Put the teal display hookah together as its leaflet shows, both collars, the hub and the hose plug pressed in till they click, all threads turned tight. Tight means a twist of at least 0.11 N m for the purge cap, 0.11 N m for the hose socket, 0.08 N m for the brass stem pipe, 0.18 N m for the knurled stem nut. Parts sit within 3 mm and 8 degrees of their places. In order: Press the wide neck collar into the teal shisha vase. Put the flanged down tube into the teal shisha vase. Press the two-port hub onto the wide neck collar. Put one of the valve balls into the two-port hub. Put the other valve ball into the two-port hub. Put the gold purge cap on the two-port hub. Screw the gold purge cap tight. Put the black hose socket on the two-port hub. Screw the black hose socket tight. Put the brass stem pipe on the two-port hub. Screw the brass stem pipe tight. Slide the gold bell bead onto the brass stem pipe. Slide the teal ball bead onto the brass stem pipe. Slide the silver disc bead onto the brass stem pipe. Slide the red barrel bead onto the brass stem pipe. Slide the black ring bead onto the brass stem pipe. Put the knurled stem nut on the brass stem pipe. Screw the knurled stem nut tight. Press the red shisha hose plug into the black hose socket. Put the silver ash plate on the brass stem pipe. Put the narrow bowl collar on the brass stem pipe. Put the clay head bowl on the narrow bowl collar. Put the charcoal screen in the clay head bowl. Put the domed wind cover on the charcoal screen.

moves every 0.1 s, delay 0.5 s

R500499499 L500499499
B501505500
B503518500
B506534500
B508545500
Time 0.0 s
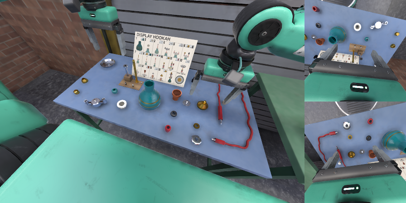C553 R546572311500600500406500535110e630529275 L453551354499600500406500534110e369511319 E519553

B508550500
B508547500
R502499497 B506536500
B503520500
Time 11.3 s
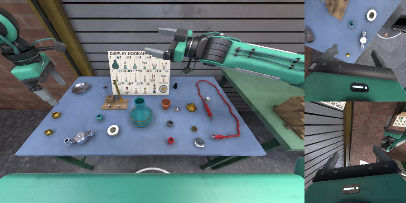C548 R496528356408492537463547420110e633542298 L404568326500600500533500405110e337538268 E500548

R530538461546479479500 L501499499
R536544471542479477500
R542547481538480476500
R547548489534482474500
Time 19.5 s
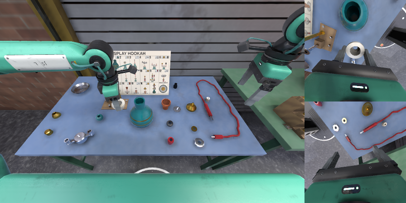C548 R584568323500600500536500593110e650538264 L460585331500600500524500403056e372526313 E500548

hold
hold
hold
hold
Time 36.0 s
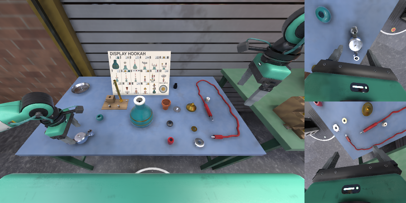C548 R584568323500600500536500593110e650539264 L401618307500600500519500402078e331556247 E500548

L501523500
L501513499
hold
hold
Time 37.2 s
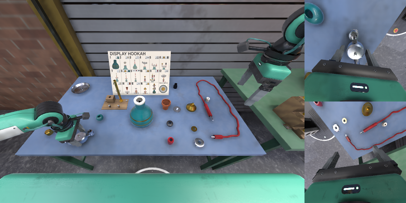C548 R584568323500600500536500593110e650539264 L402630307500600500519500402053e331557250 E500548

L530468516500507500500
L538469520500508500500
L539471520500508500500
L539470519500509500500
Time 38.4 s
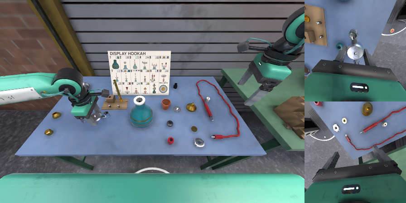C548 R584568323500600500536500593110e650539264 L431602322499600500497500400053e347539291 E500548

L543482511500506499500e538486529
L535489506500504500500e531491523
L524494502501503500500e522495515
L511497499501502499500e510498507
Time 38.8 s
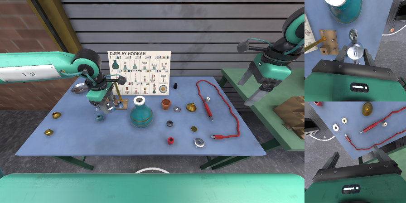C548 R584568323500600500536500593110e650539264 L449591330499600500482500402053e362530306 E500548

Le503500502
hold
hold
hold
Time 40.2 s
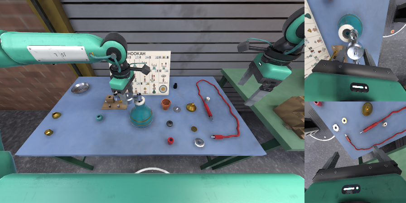C548 R584568323500600500536500593110e650539263 L467585334500600500473500404053e376525316 E500548

L518501508
L512501506
L506503503
L501507500
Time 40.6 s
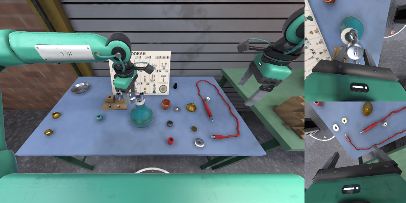C548 R584568323500600500536500593110e650539263 L472586337500600500473500404053e381525320 E500548

L499508499
L499507499
L499506499
L499506499e501502501
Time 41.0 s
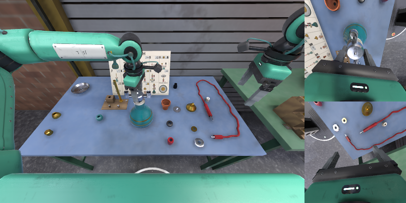C548 R584568323500600500536500593110e650539263 L478587340500600500473500404053e387526323 E500548

L499507499e501502501
L499510499e500505502
Le500506502
hold
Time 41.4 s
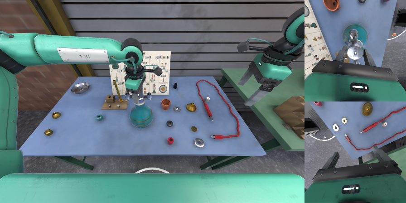C548 R584568323500600500536500593110e650539263 L478591340500600500473500404053e387528324 E500548

L499507499
L499506499
L499505499
hold
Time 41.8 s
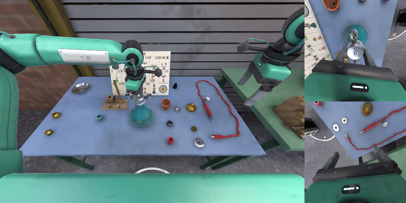C548 R584569323500600500536500593110e650539264 L478592340500600501473501404053e387528324 E500548

hold
L499499499
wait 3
L499498499
hold
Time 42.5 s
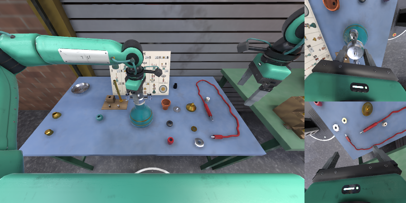C548 R584568323500600500536500593110e650539264 L478591340500600500473500404053e387528324 E500548

hold
hold
L499499499500500500517
hold
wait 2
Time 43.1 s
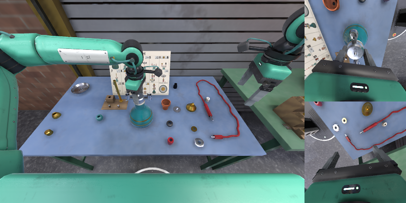C548 R584568323500600500536500593110e650539263 L478591340500600500473500404053e387528324 E500548

L499497499
L499488499
L495479500500502500500
L482473505500508501500
L467473510501514502500
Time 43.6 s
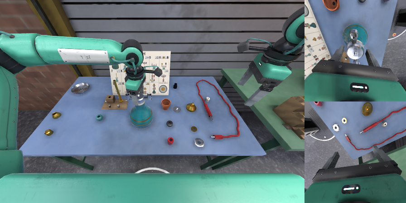C548 R584568323500600500536500593110e650539263 L478591340500600500473500404070e387528324 E500548

L456477515502519503500
L450487517502522504500e470502480
L450502517502522504500
L453517516503522504460
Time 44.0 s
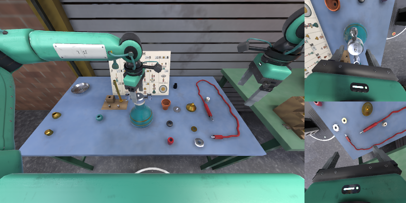C548 R584568323500600500536500593110e650539263 L475584341499600500468500405070e384525322 E500548

L460528514504525505460
L465533513505528505460
L468539512505529504481
L469543512505528503500e479523484
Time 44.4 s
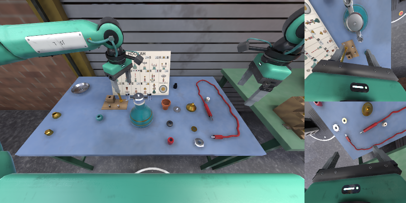C548 R584568323500600500536500593110e650539264 L455578349495600504441501419070e371526313 E500548

L472545511505526502500e480522483
L473546510505525502500e480523482
L474547510505523502500e482525483
L476544509505522501500e486520484
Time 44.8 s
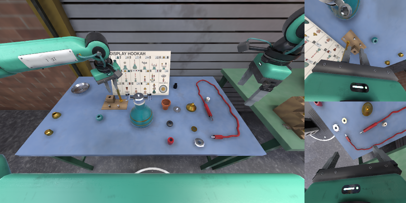C548 R584568323500600500536500593110e650539263 L440592355493599513414500448026e360537307 E500548

L482534507504517500500e488515486
L488522505503511500500
L494510502502506500500
hold
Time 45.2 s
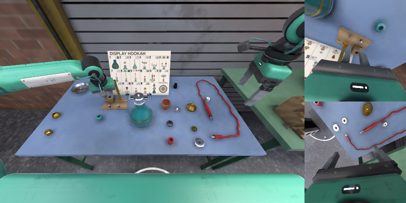C548 R584568323500600500536500593110e650539264 L429613360496598522401500483026e352547300 E500548

L500499499
hold
hold
hold
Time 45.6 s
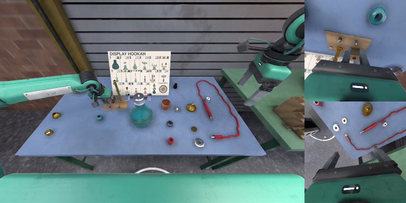C548 R584568323500600500536500593110e650539264 L423624362501597526400500502026e349551295 E500548

L501499499
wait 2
L500501499
L500507499
L500514499
L499516498
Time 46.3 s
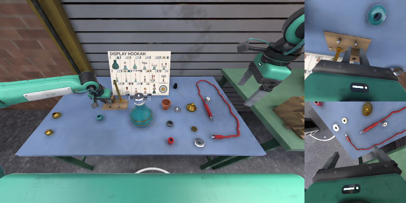C548 R584568323500600500536500593110e650539264 L423624362501597526400500502026e349551295 E500548

L499513498
L500507499
L500502499
hold
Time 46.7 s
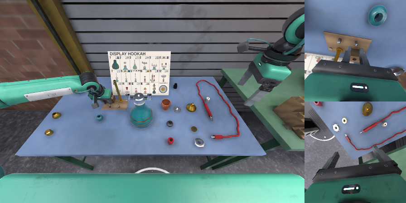C548 R584568323500600500536500593110e650539264 L423626362501597526400500502026e349553296 E500548

L500499499500500500474
hold
hold
hold
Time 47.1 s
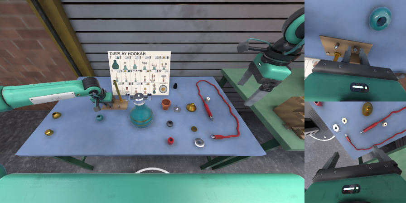C548 R584568323500600500536500593110e650539264 L423631362501597526400500502026e349554296 E500548

L500497499
L501487499
L502475498
L510464494
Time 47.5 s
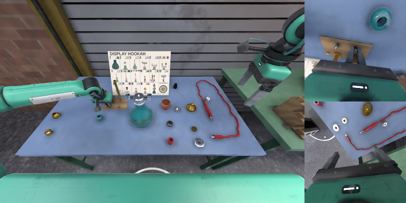C548 R584568323500600500536500593110e650539264 L423631362501597526400500502010e349554296 E500548

L518458491
L523456489e508479509
L524456488
L524455487
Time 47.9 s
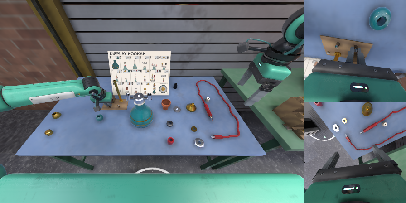C548 R584568323500600500536500593110e650539263 L424627362501597526400500502010e349553296 E500548

L524456488
L525456487
L526458487
L529460486e519475514
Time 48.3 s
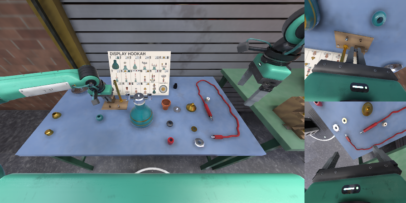C548 R584568323500600500536500593110e650539264 L431610358501597526400500502010e351544298 E500548

L531464484e524475516
L536473482e526477518
L537486482
L530499486
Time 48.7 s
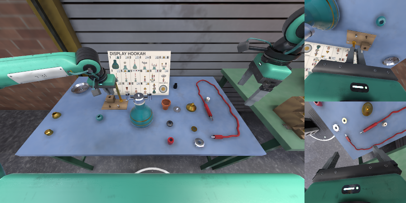C548 R584568323500600500536500593110e650539264 L442591353501597526400500502010e357536303 E500548

L519507490
L508506494
L501502498
L499500499500500500500
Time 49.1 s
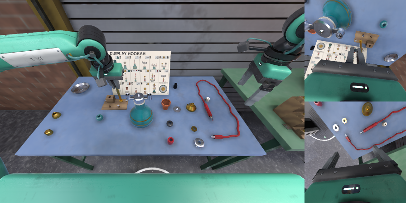C548 R584568323500600500536500593110e650539264 L456578346500597526400500502010e367526310 E500548

hold
L500500499
L504502495
L507504491
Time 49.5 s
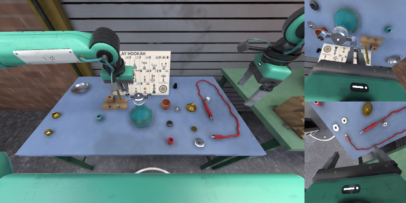C548 R584568323500600500536500593110e650539263 L463580343500597526400500502010e371526313 E500548

L505506493
L501506496
L499504499
hold
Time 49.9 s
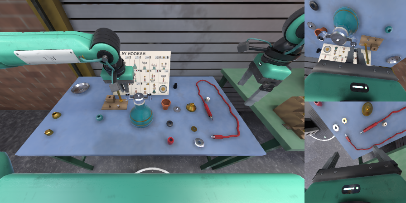C548 R584568323500600500536500593110e650539264 L463580343500597526400500502010e372526314 E500548

L499499499
hold
hold
hold
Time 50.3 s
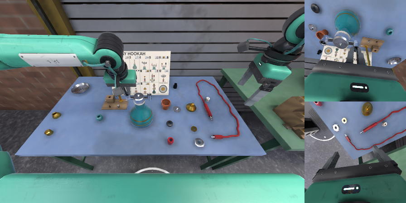C548 R584568323500600500536500593110e650539264 L465583340500597526400500502010e373527315 E500548

hold
hold
L498499499
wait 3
L500500499500500500510
L500500499500500500509
hold
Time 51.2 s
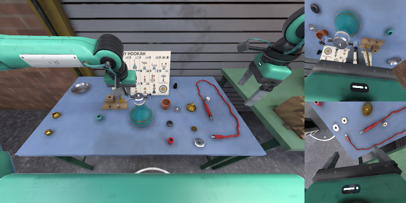C548 R584568323500600500536500593110e650539264 L465583340500597526400500502010e373527315 E500548

L499499499
L496494500500499500507
L490484502500498500500
L478484508500495500500
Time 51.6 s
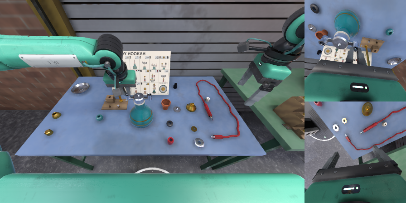C548 R584568323500600500536500593110e650539264 L465583340500597526400500502020e373527315 E500548

L463496514500492500500e475504480
L455511519500490500500
L457523520500489500500
L466534519500488500500
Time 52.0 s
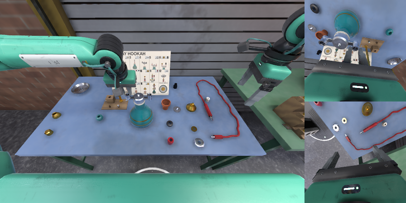C548 R584568323500600500536500593110e650539263 L464581341500597526400500501026e371526313 E500548

L476542518501487500500
L484547517501486500500
L489549515500486500500e504519509
L493550514500486500500
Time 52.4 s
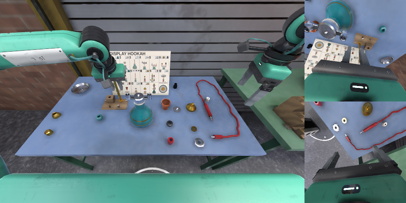C548 R584568323500600500536500593110e650539264 L449582348497597525401500489026e361530306 E500548

L495549513501487500500
L497543511501490500500
L499532507500493500500
L499519504500496500500
